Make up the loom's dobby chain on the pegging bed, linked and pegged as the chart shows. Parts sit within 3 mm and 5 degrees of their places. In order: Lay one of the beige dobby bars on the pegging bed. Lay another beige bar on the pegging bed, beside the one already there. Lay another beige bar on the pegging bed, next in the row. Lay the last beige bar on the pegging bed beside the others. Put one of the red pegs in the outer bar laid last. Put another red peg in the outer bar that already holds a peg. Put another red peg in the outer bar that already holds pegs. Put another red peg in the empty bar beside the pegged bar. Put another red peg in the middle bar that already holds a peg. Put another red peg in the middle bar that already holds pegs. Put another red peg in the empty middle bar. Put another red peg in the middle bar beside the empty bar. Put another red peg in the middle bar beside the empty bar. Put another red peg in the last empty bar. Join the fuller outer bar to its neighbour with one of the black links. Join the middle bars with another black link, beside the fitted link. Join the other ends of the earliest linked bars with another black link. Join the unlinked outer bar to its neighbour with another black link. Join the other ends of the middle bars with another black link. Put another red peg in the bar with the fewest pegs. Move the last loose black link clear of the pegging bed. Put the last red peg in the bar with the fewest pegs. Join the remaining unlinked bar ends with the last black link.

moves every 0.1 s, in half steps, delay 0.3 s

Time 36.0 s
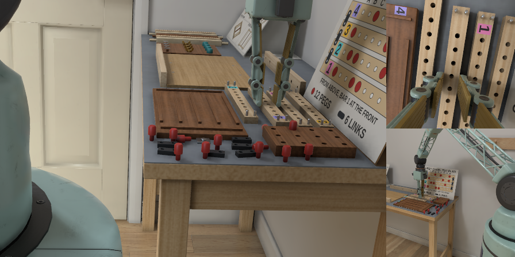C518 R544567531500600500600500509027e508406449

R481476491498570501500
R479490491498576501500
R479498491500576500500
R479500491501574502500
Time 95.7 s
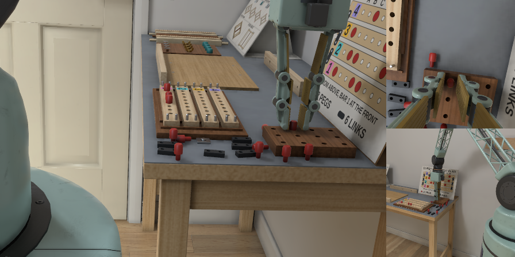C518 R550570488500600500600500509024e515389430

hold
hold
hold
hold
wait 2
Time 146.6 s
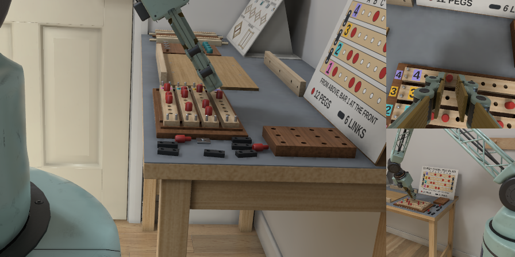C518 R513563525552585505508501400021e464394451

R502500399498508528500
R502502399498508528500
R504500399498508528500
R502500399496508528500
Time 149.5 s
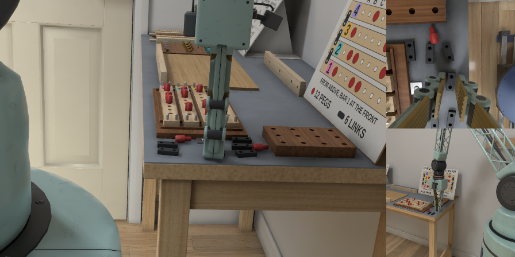C518 R513575462500600500491500400014e498379427

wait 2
R500472500
R499446504
R494442523500498500500
R490462551
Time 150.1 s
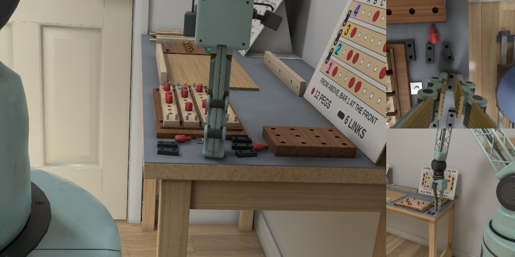C518 R513574462500600500491500400013e497377425

R484476575498496501500
R480484591500492500500
R478492598502492499500
R478498598502494501500
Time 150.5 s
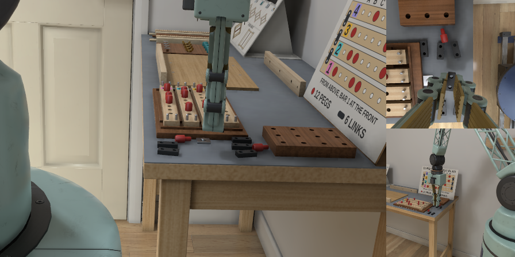C518 R512563469500600500492500400013e492373423

R480502597504494501500
R478502598504492501500
R478500596504492501500
R480502597504494501500
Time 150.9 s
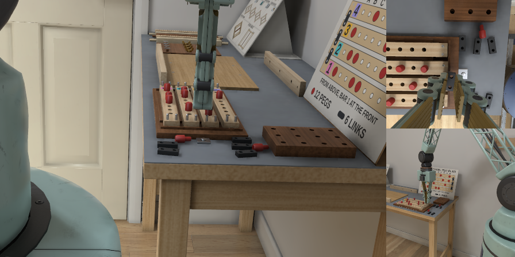C518 R507562490500600498497498400013e487379432

R479502595504494501500
R478502596504494501500
R478502596504494501500
R479502595504494501500
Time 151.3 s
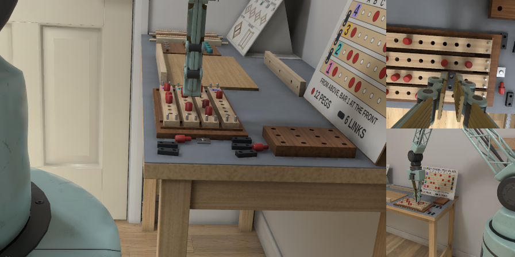C518 R502562511500600498503498400013e483387442

R480502597504492501500
R479504593506492500500
R483508580
R487508562506496500500
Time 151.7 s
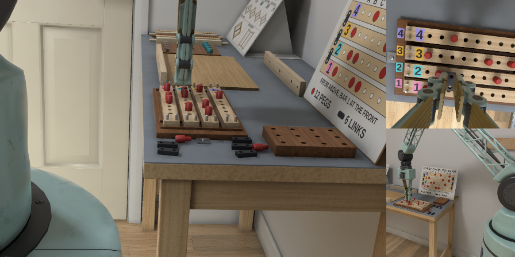C518 R498562532500600498508498400013e480398452

R493506533
R498504509
hold
hold
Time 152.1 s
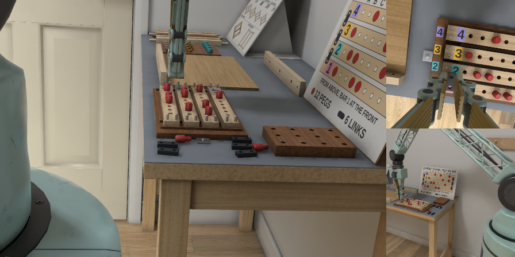C518 R494563548500600498512498401013e478406458

hold
hold
R500508500498504499500
R498514499
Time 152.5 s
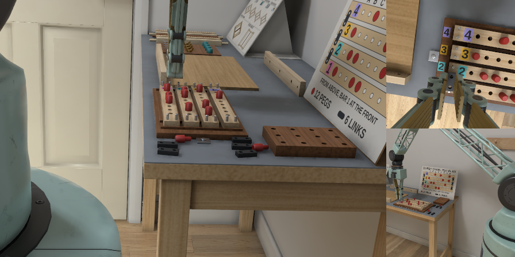C518 R494563549500600501512501401013e478405457

R498516499500504500500
R499512498
R500514500
R500518500
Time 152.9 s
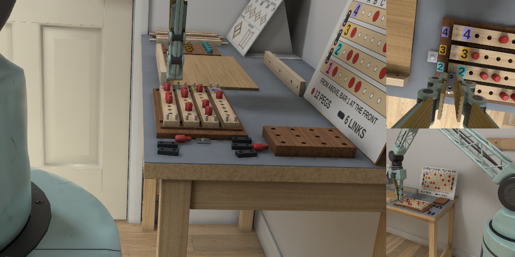C518 R494565548500600499510499400013e478407458

R500510500
hold
hold
hold
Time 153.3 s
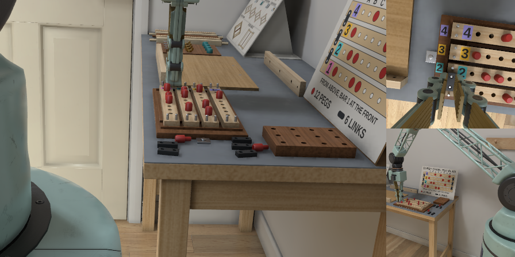C518 R494568548500600500509500400013e478408459

R500502500500500500510
R500502500500500500508
hold
hold
R500498500
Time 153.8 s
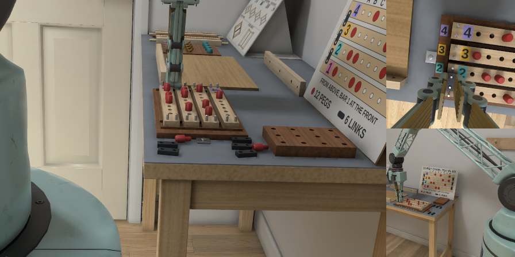C518 R494568548500600500509500400016e478408459

hold
hold
hold
hold
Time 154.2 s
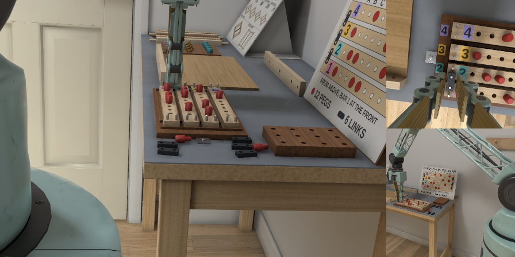C518 R494568548500600500509500400021e478408459

hold
R500482500
R501466496500500500497
R510468476500498500500
R520486453500496500500
R530494429500494500500
R533492413498494501500
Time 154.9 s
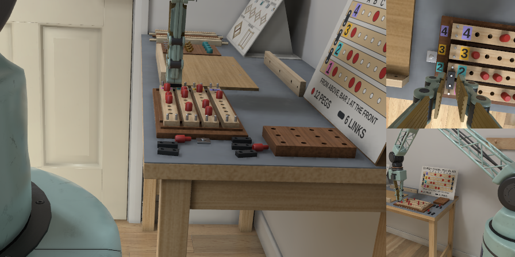C518 R494563547500600500509500400021e478404456

R536496407498494501500
R538500406498492501500
R535498405498492501500
R536498407496494499500
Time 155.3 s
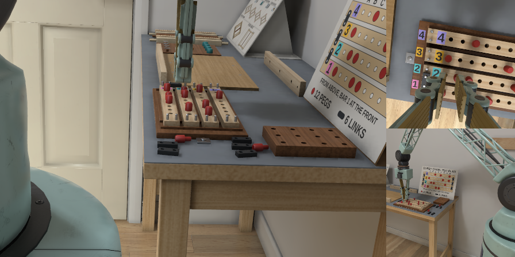C518 R501562531500600501513501401018e483393447

R536498407496494499500
R538500406496492499500
R538500406496492499500
R536500407496494499500
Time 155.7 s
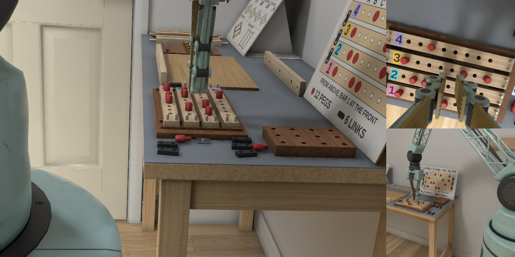C518 R508562510500600502519502402018e488384437

R536500407494494500500
R536500407496492499500
R538504408496492499500
R536504409496494499500
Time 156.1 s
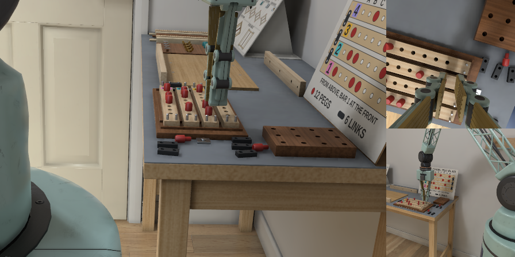C518 R516562489500600502524502403018e494377427

R530510423496496499500
R523512441496496499500
R512508469
R504502491
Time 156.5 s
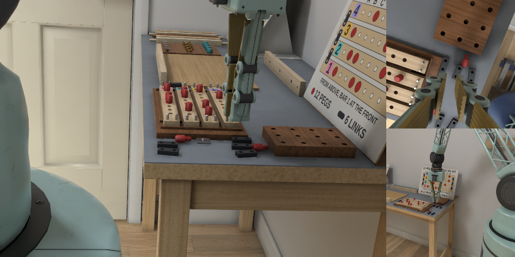C518 R524563469500600502529502404018e501373419

hold
hold
hold
hold
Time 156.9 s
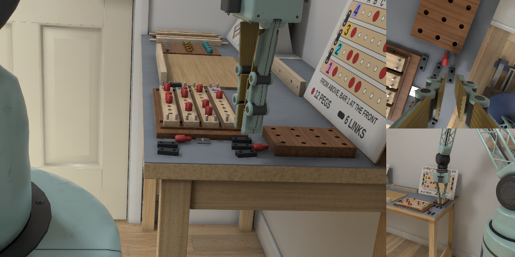C518 R526564463500600501531501405018e503373418

R501526502
R502548499
R502550499
R502534499
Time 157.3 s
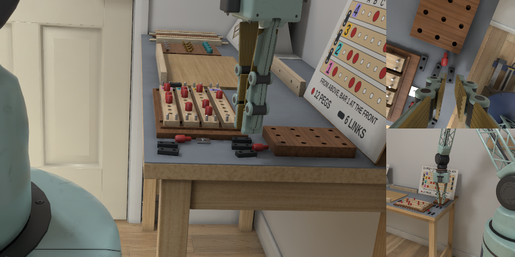C518 R527565464500600500531500405018e503375420

R500520500
R500512500
hold
hold
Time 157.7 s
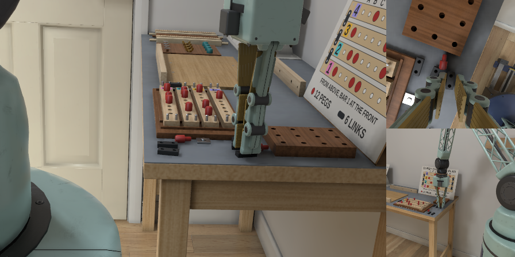C518 R527574463500600500531500405018e507380425

hold
R500500500500500500482
hold
hold
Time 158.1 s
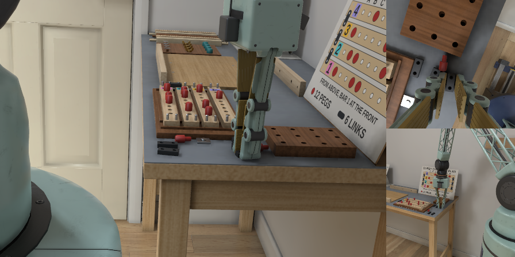C518 R527575463500600500530500405018e507381425

hold
hold
hold
hold
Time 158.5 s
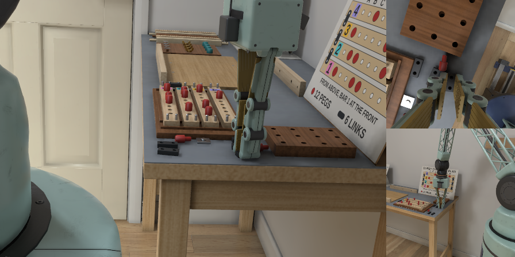C518 R527575464500600500530500405013e507381426

hold
R500472500
R499446504
R492442523500502500500
R485462550498504501500
R480476574498504501500
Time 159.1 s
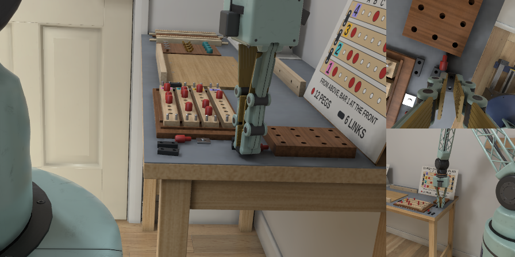C518 R527569464500600500530500405013e504376422

R476484590500506500500
R473494595501508502500
R473500595502508501500
R473502595504506501500
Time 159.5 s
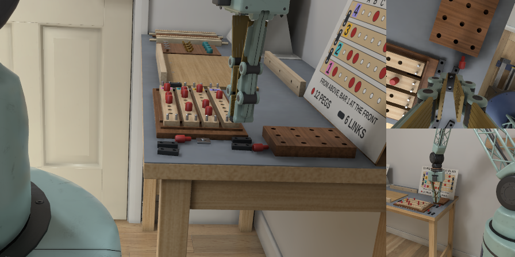C518 R523562478500600499527499404013e498376424

R472502598506506500500
R474500597504506501500
R473502595504508501500
R473502595504508501500
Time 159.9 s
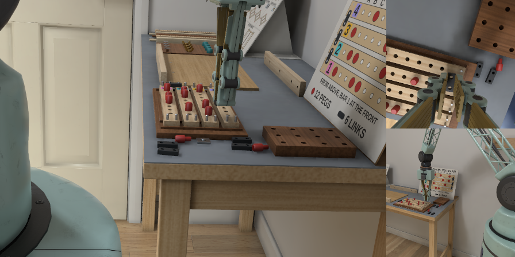C518 R517562499500600498521498402013e493383434

R473502595504506501500
R473502595504506501500
R473502595504508501500
R473502595504508499500
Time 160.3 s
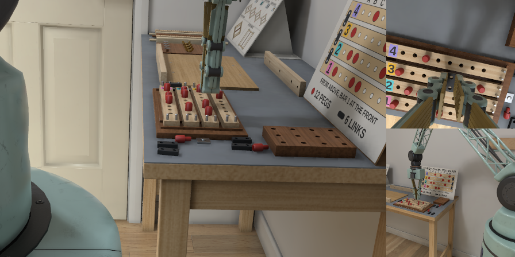C518 R511562520500600498516498401013e488392444

R475504595504506499500
R479508581506506500500
R484510561506504500500
R490506532
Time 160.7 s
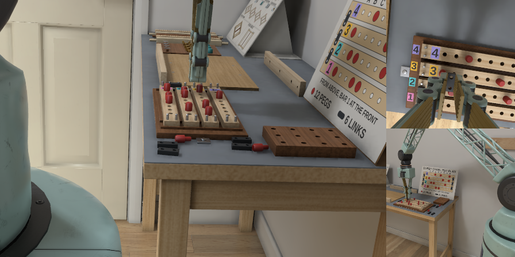C518 R505562541500600497510497401013e484403454

hold
hold
hold
hold
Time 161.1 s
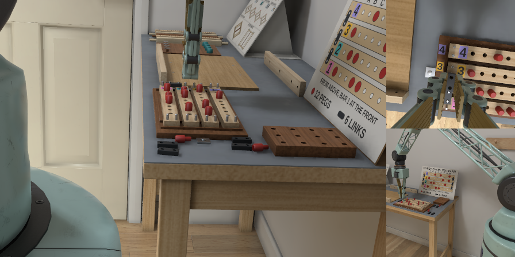C518 R503564549500600499509499400013e483408458

R500500500
R500504500
R500512500
R501516502
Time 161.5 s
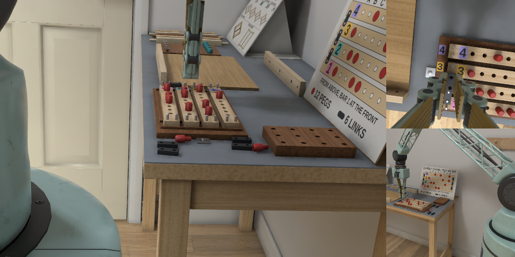C518 R503563549500600500509500400013e483407457

R501514502
R500514500
R500516500
R500514500
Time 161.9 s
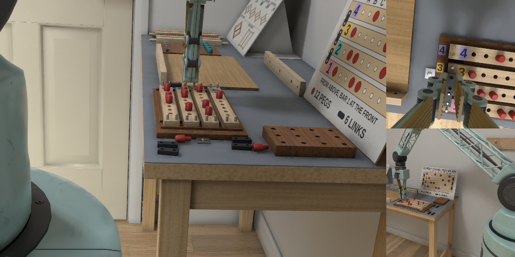C518 R503566549500600500509500400013e483409459

hold
hold
R500502500
hold
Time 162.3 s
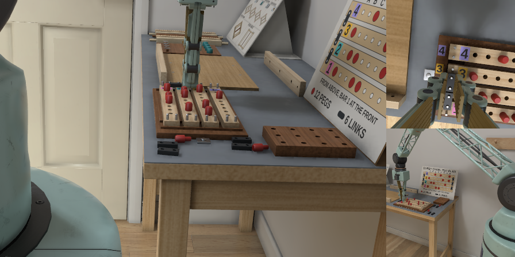C518 R503569549500600500509500400013e483410459

R500502500500502500510
R500502500500502500508
R500502500500500500500
hold
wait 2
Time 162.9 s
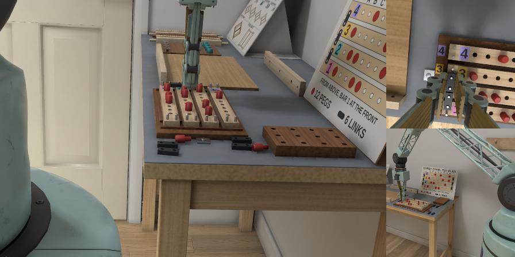C518 R503569549500600500508500400023e483410460

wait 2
R498480501
R501464496
R507466473
R515482450
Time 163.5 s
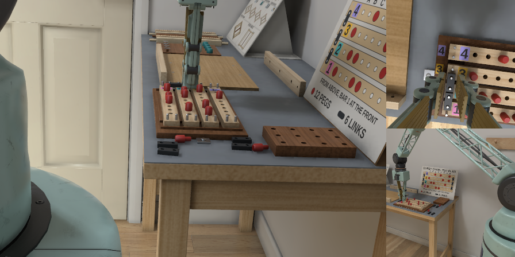C518 R503569549500600500508500400021e483409459

R520490426500502500500
R524492410498504501500
R528496402
R530498402496502501500
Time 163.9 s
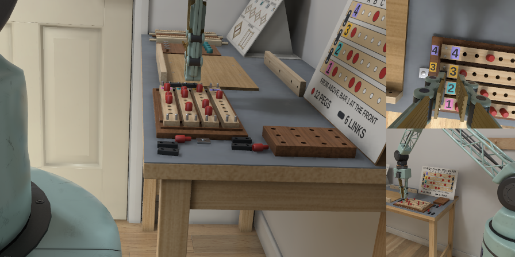C518 R505563542500600501508501400021e485400452

R528500402496504501500
R528500402
R526500403496502499500
R528498402496502499500
